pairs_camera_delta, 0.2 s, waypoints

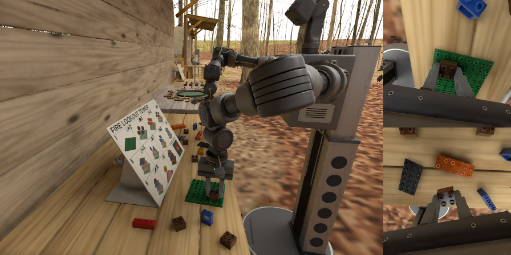R 99 -18 1195, -1 94 34, -22 -33 92, 31. L 77 221 707, -1 94 34, -97 -9 21, 31. Base. Camera 1237, 1 -94 -34

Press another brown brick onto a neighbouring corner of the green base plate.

R: position x=+0 y=+0 z=+0 grip=-31 | L: position x=+1 y=+10 z=+3 rotation rx=-0.1 ry=-0.1 rz=+0.0 grip=-31
